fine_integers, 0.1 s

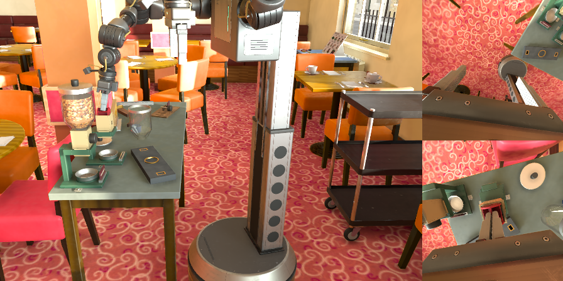R 619 -37 236, 20 -4 -98, -22 -97 0, 2. L 405 489 516, 0 0 -100, 0 -100 0, 110. Base. Camera 584 1456 668, -25 -89 -37, -96 27 1
61939,-3655,23649,30855,-3492,3166,196,40545,48901,51624,31410,14,0,11000,0,0,0

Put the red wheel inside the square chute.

61725,-3619,21725,30771,-3434,3569,433,40552,48903,51619,31417,21,10,11000,-2,-1,2
